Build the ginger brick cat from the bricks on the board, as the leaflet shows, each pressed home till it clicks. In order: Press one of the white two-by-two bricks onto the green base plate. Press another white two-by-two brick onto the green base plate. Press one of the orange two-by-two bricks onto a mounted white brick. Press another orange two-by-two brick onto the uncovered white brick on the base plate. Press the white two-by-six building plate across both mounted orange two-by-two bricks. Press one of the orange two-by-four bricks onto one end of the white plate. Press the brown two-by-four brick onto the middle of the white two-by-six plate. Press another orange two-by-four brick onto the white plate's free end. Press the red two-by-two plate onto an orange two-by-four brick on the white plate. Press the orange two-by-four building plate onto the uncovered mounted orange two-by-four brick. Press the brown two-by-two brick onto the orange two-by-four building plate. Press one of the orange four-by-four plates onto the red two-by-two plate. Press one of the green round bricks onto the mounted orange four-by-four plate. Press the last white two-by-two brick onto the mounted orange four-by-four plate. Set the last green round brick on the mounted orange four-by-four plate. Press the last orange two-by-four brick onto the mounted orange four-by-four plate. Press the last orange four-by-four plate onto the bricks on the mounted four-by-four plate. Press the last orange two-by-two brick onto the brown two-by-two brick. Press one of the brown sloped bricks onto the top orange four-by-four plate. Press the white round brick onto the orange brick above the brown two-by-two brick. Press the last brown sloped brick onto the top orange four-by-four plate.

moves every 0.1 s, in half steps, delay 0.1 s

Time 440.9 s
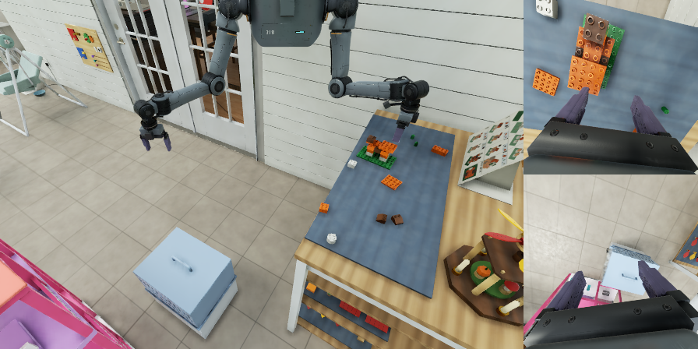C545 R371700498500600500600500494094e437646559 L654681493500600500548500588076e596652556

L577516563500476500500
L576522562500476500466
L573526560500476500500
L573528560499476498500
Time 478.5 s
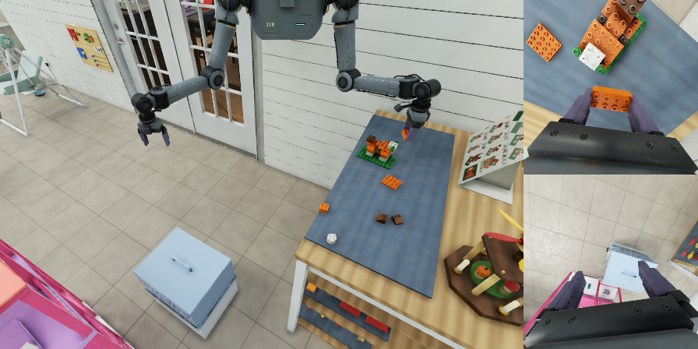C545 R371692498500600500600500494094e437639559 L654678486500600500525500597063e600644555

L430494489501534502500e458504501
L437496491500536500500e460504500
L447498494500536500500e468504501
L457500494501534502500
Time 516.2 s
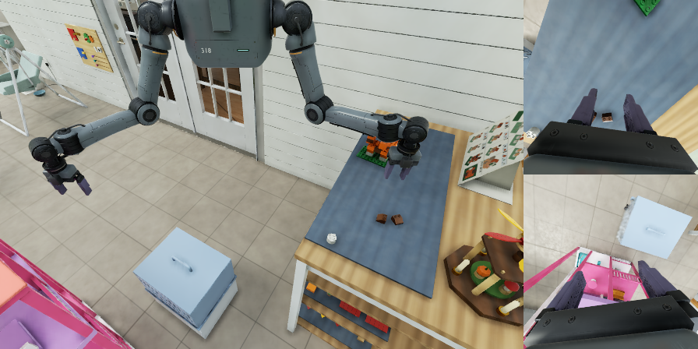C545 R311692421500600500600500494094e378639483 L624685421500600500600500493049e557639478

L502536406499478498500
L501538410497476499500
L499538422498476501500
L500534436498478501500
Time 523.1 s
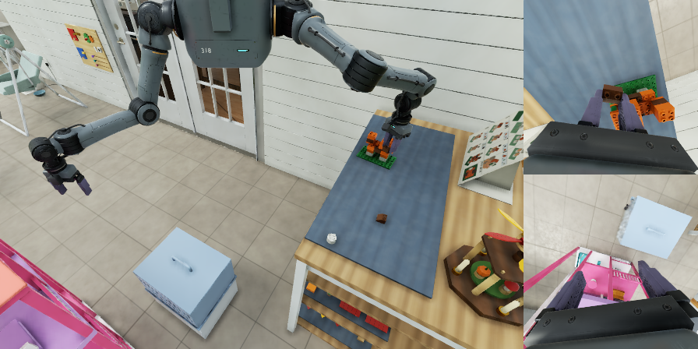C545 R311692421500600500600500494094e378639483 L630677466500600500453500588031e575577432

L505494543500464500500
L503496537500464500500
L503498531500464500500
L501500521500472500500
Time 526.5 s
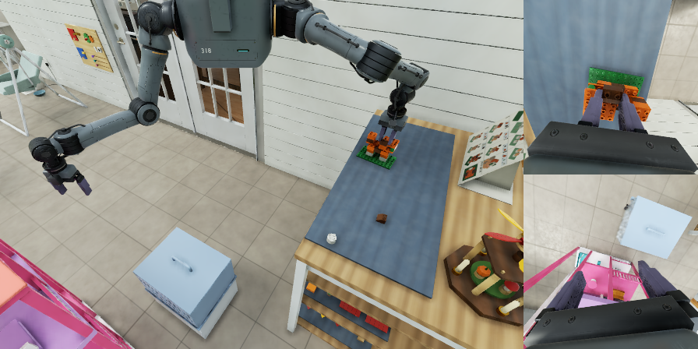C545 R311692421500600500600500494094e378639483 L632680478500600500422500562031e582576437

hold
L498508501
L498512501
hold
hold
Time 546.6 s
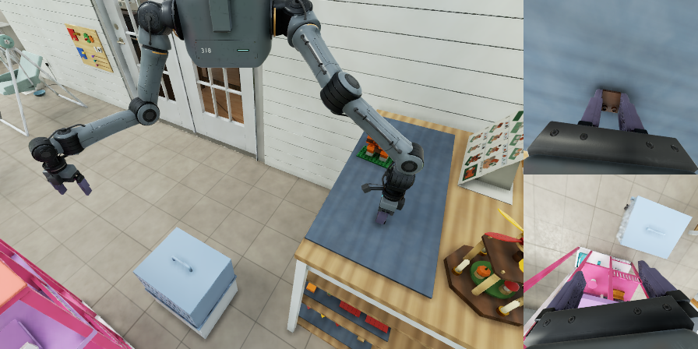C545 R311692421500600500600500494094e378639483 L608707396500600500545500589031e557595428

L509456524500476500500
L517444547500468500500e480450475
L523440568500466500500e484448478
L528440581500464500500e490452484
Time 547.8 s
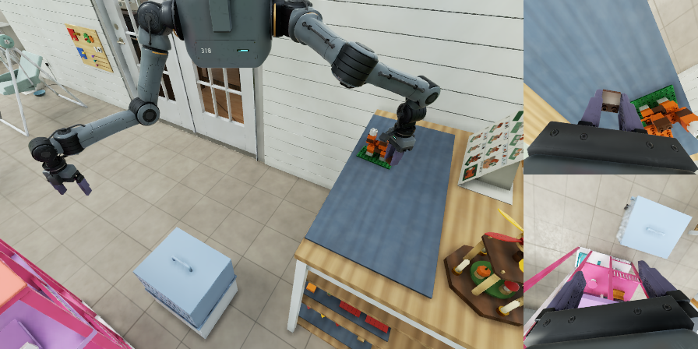C545 R312692421500600500600500494094e378639483 L626674447501600500470500596031e564572425

L535470600501464502500
L535476602500466500500
L535486602500466500500
L534498603500464500500
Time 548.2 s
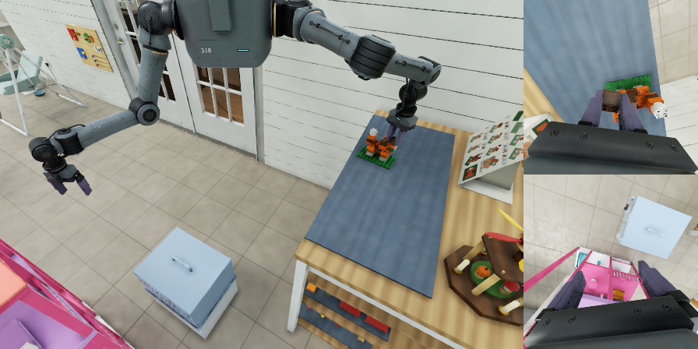C545 R311692421500600500600500494094e378639483 L633668469500600500446500584031e577570432

L533512595500464500500
L527528580500464500500
L521534556502470499500
L512532532502478499500
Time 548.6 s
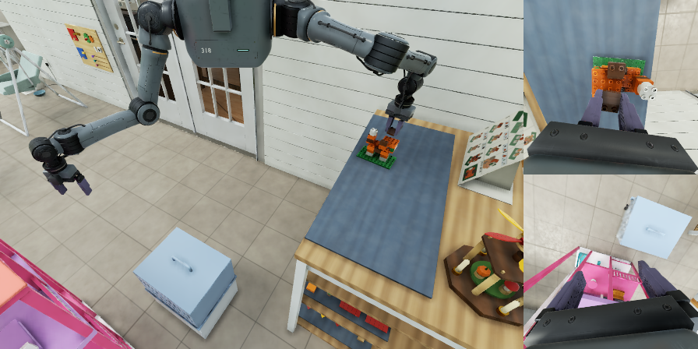C545 R312693421500600500600500494094e378639483 L639673487500600500426500567031e590573443

L506524515500486500500
hold
hold
L500500500
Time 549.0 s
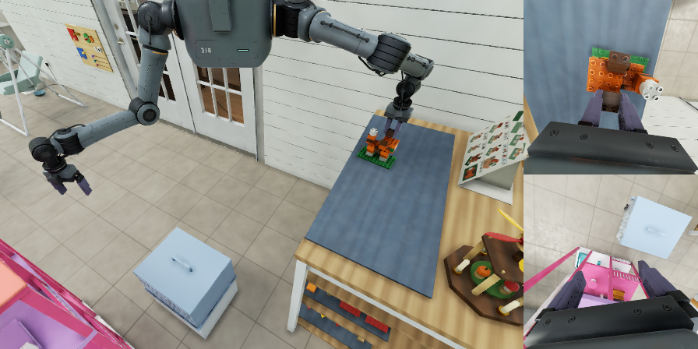C545 R311692421500600500600500494094e378639483 L640676488500600500422500562031e591574445

hold
hold
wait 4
L500508500
L501514502
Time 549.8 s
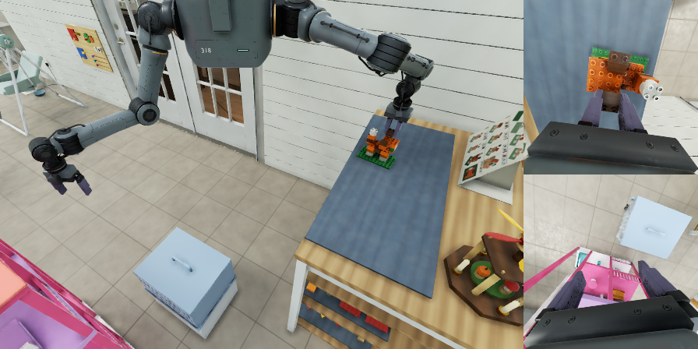C545 R312692421500600500600500494094e378639483 L640677488500600500422500563031e591574446

L501512502
L500508500500502500500
L499504498
L499504496
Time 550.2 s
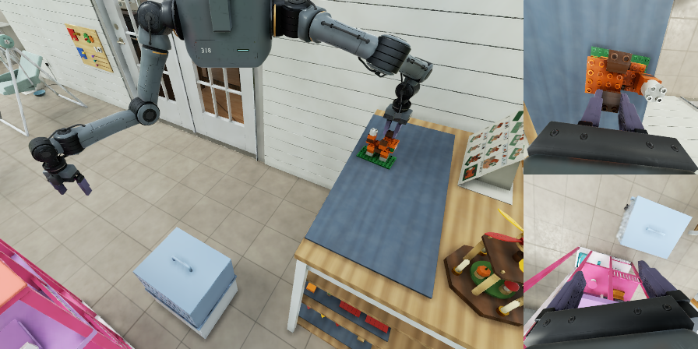C545 R312692421500600500600500494094e378639483 L640679489500600500422500563031e592575446

hold
L500502496
L502500499
hold
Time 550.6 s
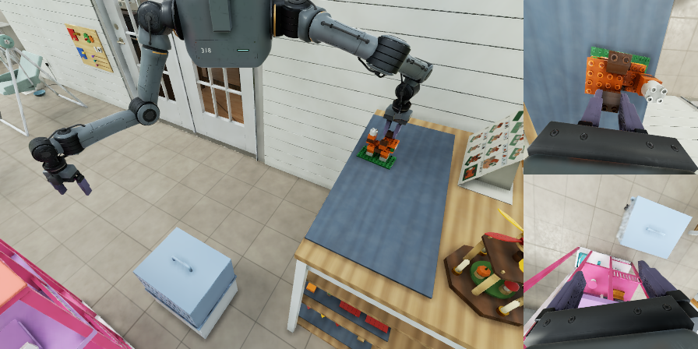C545 R311692421500600500600500494094e378639483 L640679489499600500422500563031e592575446

L501500502
L499502503
L496502501
hold
L497502499
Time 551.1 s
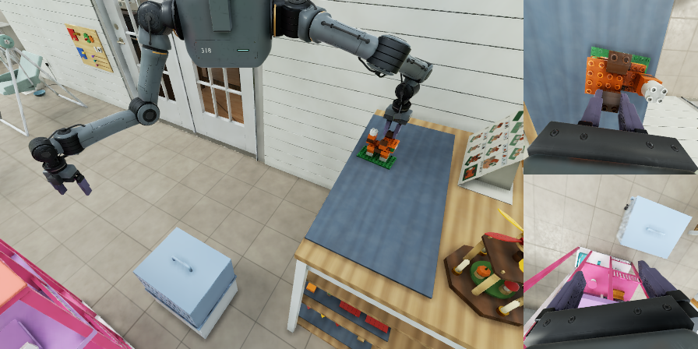C545 R312692421500600500600500494094e378639483 L640679489500600500423500563031e592576446

L500502500
L500504500500500500500
L498506501
hold
hold
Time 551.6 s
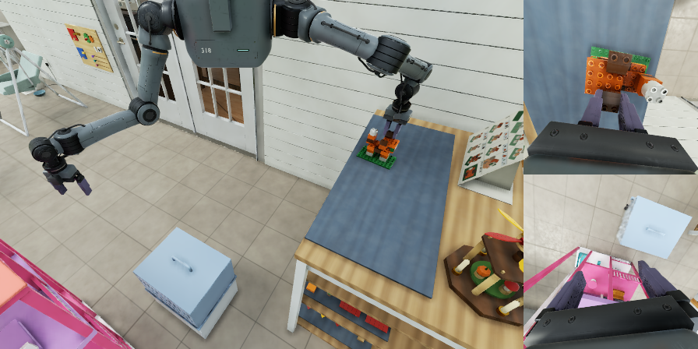C545 R312693421500600500600500494094e378639483 L640679489500600500422500563031e592576446

hold
L497510499
L496514500
hold
L496510500
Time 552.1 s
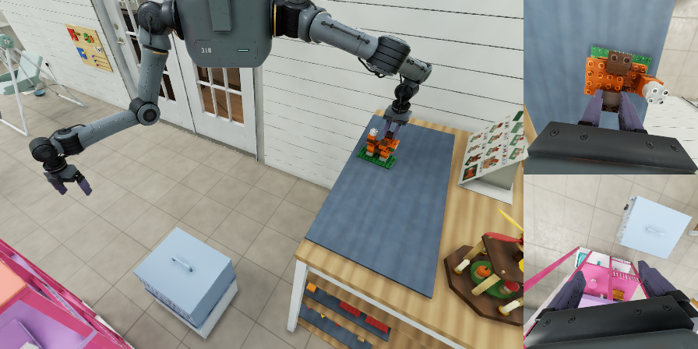C545 R312693421500600500600500494094e378638483 L640680489500600500422500563031e592576446

hold
hold
L497504499
L500500500500500500513
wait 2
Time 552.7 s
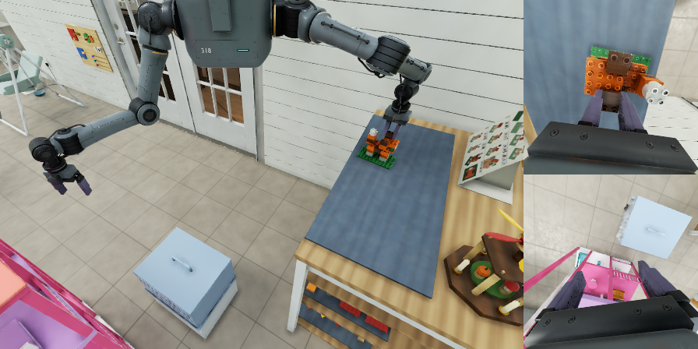C545 R311692421500600500600500494094e378639483 L640680489500600500422501563031e592576446

hold
hold
hold
hold
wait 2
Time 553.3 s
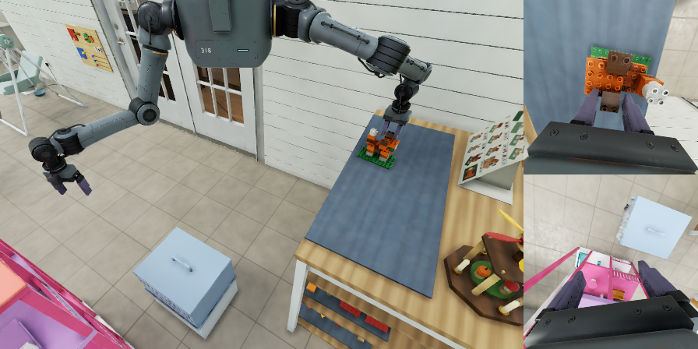C545 R311692421500600500600500494094e378639483 L640680489500600500422500563044e592576446

hold
L500496500
L500478500
L499462498
L495454491e490474484
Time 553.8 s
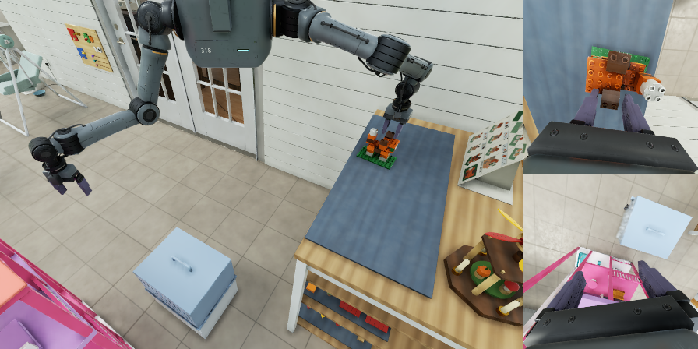C545 R311692421500600500600500494094e378639483 L640676489500600500422500563044e591574445

L489452481e483470476
L474448458e464464460
L463446441501500502540e456442455
L456450427501500502540e444438452
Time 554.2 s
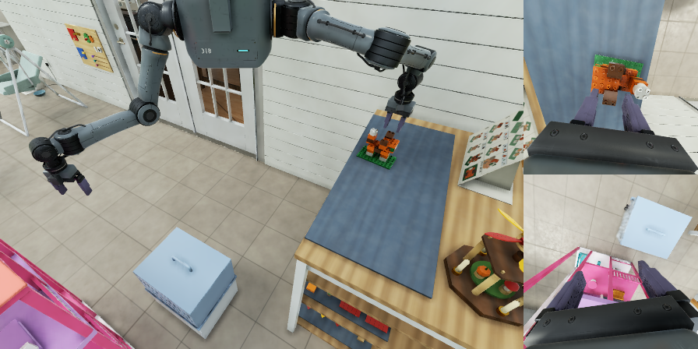C545 R311692421500600500600500494094e378639483 L635664480500600500422500563044e584565437

L452454422500500500540
L449460419500500500540
L448464417500500500538
L449470414
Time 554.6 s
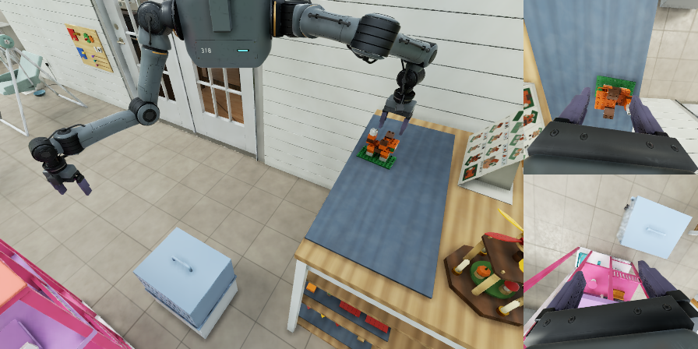C545 R311692421500600500600500494094e378639483 L624655462500600500422501563084e567556426

L450472416
L453478425
L462486437
L473496455
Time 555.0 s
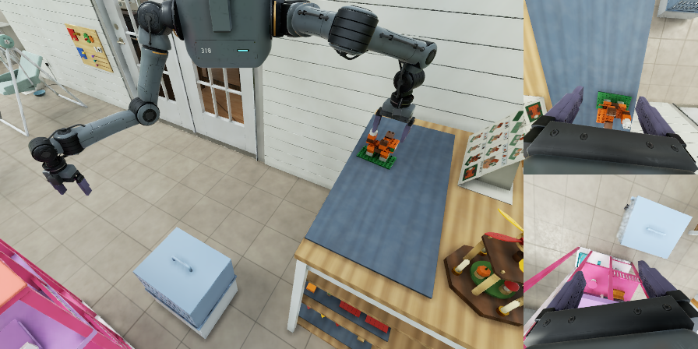C545 R311692421500600500600500494094e378639483 L614650446500600500422500563094e552551421

L482500468
L490502484
hold
hold
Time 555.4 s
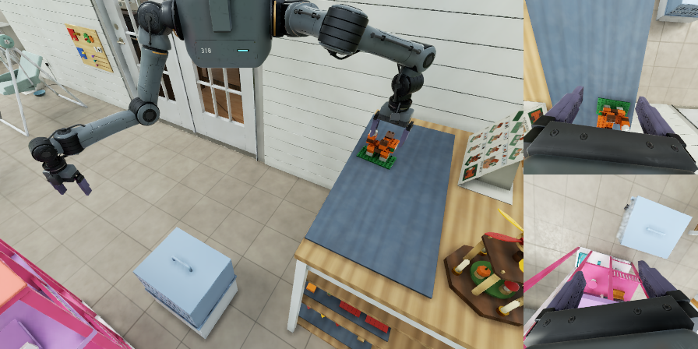C545 R311692421500600500600500494094e378639483 L611650442500600500422500563094e548550420

hold
hold
hold
hold
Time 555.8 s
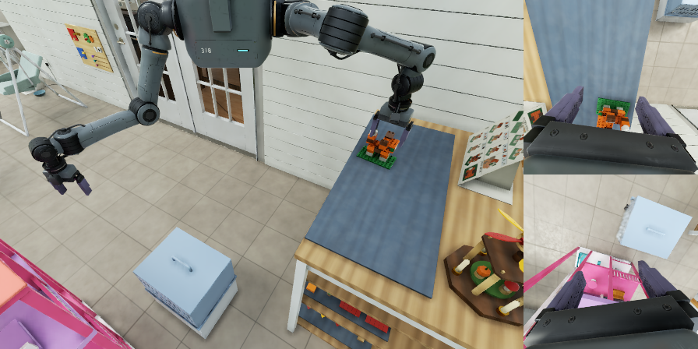C545 R311692421500600500600500494094e378639483 L611650442500600500422500563094e548550420

hold
hold
hold
hold
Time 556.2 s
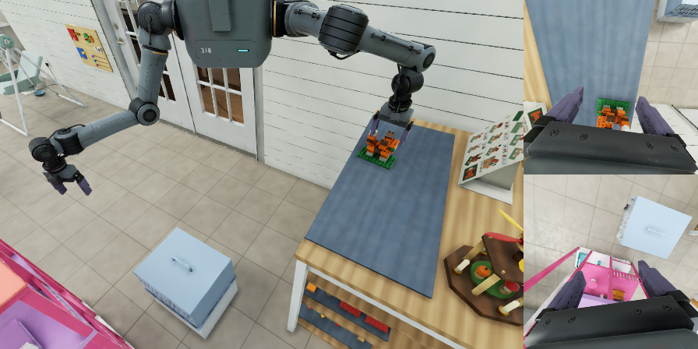C545 R311692421500600500600500494094e378639483 L611650442500600500422500563094e548550420

done
